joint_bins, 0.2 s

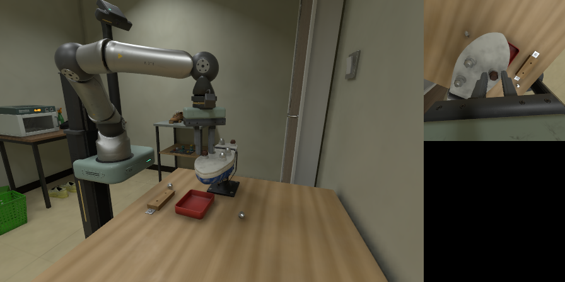R joints 64 52 78 85 -51 84 -109, 564 -194 186, 0 0 -100, -83 -55 0, 27. Torso joints 448. Base. Camera 742 -694 348, -29 92 -25, 95 30 1

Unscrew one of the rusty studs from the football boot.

125 118 113 127 141 120 198 62 127 128 128 128
